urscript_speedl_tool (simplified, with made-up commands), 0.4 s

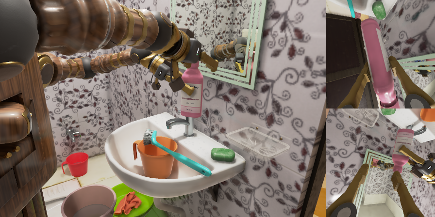R 95 114 616, 55 42 72, -80 0 60, 60. L 93 220 755, 81 48 -34, 39 0 92, 40. Camera 1182, 0 36 93, 100 0 0

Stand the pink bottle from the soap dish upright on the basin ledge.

right: speedl(in_tool([0.000, 0.000, 0.000, 0.00, 0.00, 0.00]), a=5)
right: rq_move(103)
left: speedl(in_tool([0.081, 0.178, -0.140, -0.60, 0.00, -0.32]), a=5)
left: rq_move(173)
